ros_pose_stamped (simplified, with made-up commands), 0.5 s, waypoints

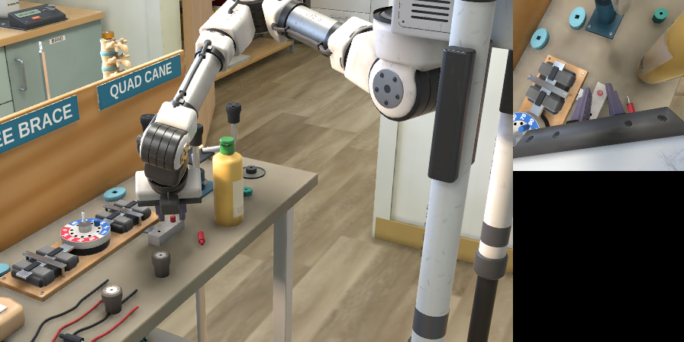R 628 142 37, 36 -43 -83, -76 -65 1, 27. Base. Camera -150 992 641, 52 -75 -41, -82 -57 -1
pose: {position: {x: 0.6279, y: 0.1421, z: 0.0373}, orientation: {x: 0.869, y: -0.398, z: 0.266, w: 0.125}}
gripper: {position: 0.0265}
base: {forward: 0.0000, left: 0.0000, turn_left: 0.000}

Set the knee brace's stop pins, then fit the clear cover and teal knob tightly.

pose: {position: {x: 0.6278, y: 0.1421, z: 0.0375}, orientation: {x: 0.867, y: -0.404, z: 0.264, w: 0.128}}
gripper: {position: 0.0000}
